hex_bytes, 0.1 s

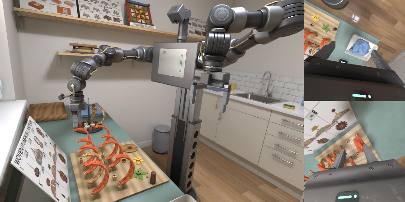R -374 376 863, -3 100 0, -14 0 99, 53. L 209 157 598, 0 100 0, 69 0 -72, 110. Base. Camera 598, 2 25 97, 100 -7 0

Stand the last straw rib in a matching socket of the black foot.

8008008008008008008538008008008008008000008008008C0
